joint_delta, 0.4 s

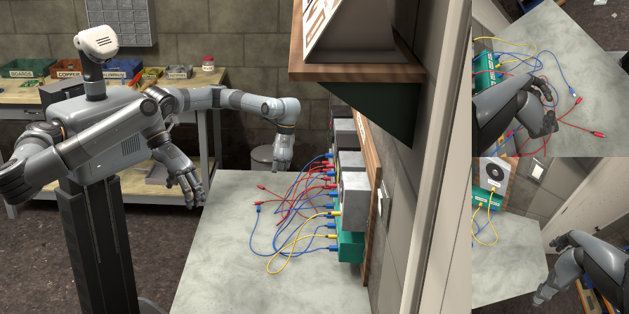R joints 80 59 -49 113 -113 95 -114, 502 -50 341, 0 0 -100, 100 0 0, 96, tips 17 -13 122, 29 106 123, 6 107 125, -18 107 121. L joints -13 78 17 112 92 -92 -31, 395 473 172, -36 25 -90, -59 69 42, 9, tips 17 -28 108, 25 -64 109, 6 -44 75, -13 -40 67. Torso joints 705. Base. Camera 1384 -763 1002, -62 64 -45, 73 68 -3

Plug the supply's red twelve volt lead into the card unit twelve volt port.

R500500500499499499499500 L285234616583431688537499t500500500i500500500m500500500r500500500 B500500500
